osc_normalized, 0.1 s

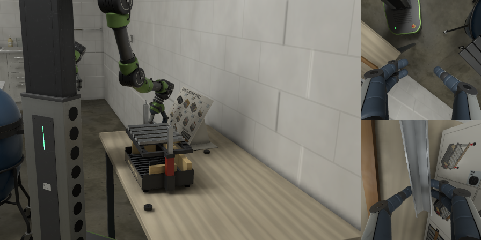R 509 -213 62, 17 -3 -99, 85 -51 16, 31, tips 0 -24 144, 12 25 147, -12 25 146. L 380 294 255, -4 -9 -100, 17 98 -10, 52, tips 0 35 145, 12 -34 146, -12 -34 147. Base. Camera -1492 -1304 728, 87 42 -26, 44 -90 2

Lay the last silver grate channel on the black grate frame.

[-0.083, -0.068, 0.025, -0.020, -0.039, 0.106, 0.74, 0.000, 0.000, 0.000, 0.000, 0.000, 0.000, 0.000, 0.000, 0.000, 0.000, 0.000, 0.000, 0.000, 0.000, 0.000, 0.17, 0.000, 0.000, 0.000, 0.000, 0.000, 0.000, 0.000, 0.000, 0.000, 0.000, 0.000, 0.000]
